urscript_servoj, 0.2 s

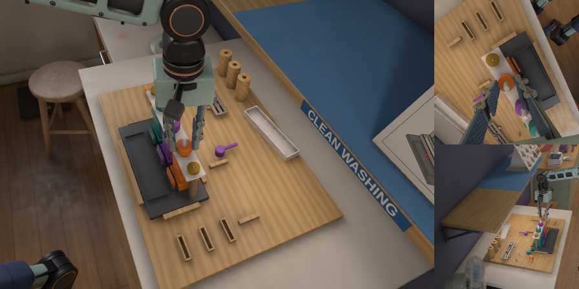R joints -33 31 -60 93 -152 -73 -87, 513 -84 171, 0 0 -100, -82 57 0, 33. Torso joints 308. Base. Camera 251 -398 671, 48 41 -78, 72 -69 8
servoj([-0.5774, 0.5347, -1.0495, 1.6145, -2.6594, -1.2737, -1.5228])
rq_move(195)
set_torso([0.308])
set_base([0.000, 0.000, 0.0000])

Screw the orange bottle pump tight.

servoj([-0.6282, 0.5838, -1.1414, 1.6124, -2.6030, -1.3004, -1.1547])
rq_move(209)
set_base([0.000, 0.000, 0.0002])
